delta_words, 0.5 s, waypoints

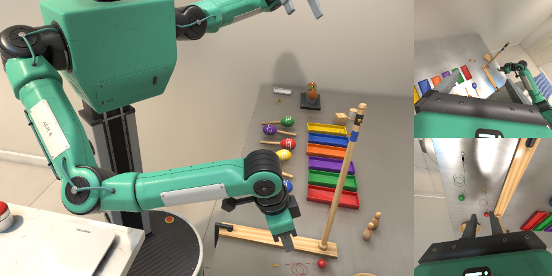R 175 587 494, 34 94 3, -7 -1 100, 29. L 255 183 900, 31 66 -68, -79 -22 -57, 110. Camera 703, 0 54 84, 100 0 0

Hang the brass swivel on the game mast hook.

R left 5 down 66 away 14 tipaway 1 close 3 L right 0 tipaway 0
